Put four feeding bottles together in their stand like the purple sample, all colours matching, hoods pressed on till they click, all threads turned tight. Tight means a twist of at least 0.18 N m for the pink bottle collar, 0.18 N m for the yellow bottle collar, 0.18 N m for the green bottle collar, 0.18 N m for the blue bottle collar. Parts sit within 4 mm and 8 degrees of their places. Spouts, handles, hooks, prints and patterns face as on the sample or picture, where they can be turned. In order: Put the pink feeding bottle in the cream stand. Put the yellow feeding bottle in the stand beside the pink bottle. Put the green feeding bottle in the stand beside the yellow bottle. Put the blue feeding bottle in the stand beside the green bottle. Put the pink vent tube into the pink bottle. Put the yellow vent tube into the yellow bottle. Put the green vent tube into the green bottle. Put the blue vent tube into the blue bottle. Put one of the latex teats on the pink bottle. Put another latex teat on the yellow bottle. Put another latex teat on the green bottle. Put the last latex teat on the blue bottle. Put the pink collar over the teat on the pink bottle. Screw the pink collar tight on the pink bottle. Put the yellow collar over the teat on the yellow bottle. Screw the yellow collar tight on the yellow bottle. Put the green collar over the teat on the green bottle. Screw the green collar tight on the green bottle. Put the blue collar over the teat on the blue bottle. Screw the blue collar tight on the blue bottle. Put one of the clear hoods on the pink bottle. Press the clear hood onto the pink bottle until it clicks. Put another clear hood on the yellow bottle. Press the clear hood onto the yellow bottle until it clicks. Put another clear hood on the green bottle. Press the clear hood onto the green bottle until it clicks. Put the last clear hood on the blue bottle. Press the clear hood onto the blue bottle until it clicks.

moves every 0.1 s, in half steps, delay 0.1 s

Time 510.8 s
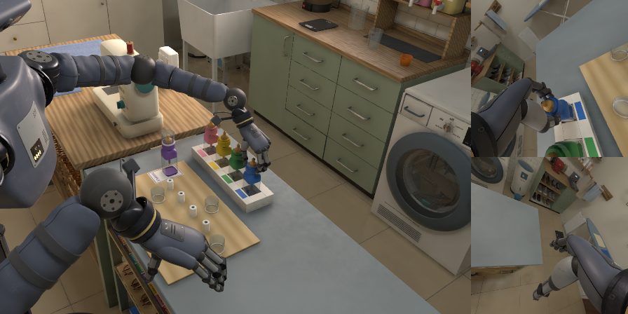C535 R482649377500600500600500506096t515488623i521606624m504606625r487607622l472604602e403641333 L521709540500600500429500570036t519479624i524427625m505428625r490457556l478458551e431645578

hold
Lt493460484
Lt497470490i498516496m501514495
L499500498500502500500t497489498i499506499m501505499
Lt500501500i500499500m500499500
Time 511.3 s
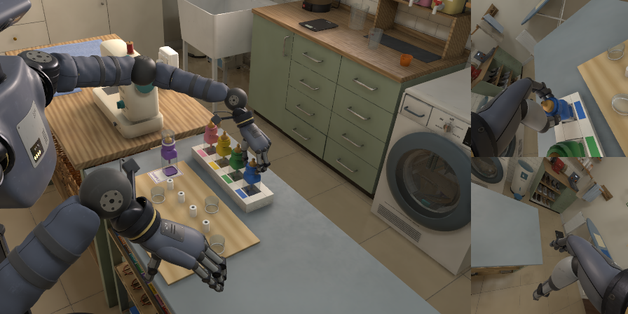C535 R482649377500600500600500506096t515488623i521606624m504606625r487607622l472604602e403641333 L521709540500600500430500572037t519479624i524426625m505428625r490457556l478458551e431646578

L499500498500500500500t500502500i500498500m500498500
Lt499503500i500497500m500497500
L499500498500498500500t499503500i500496500m500496500
L500496500t498506500i500494500m501494500r500501504l500501503
L501484502500498500500t497509500i500492500m501491500
L500468500500496500500t497507500i500495500m501494500r500502507l501502506
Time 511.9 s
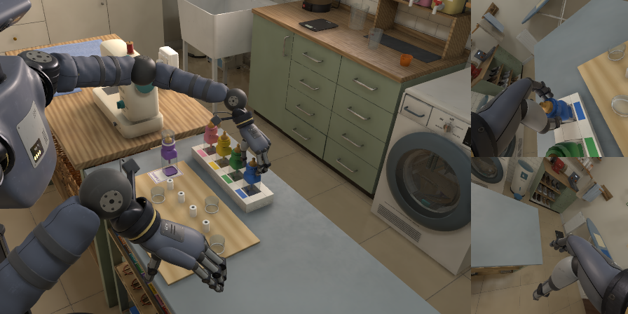C535 R482649377500600500600500506096t515488623i521606624m504606625r487607622l472604602e403641333 L521709540500600500429500571048t519484624i524421625m505422625r490457556l478458551e431646578

L497442499500488500500t498503500l500501503e491462519
L490422498500478500500t498500500r500500504l500500503
L467434485500474500500r500500502l500500502
L443466471500472500500t499500500r500500502
L434512466500472500500
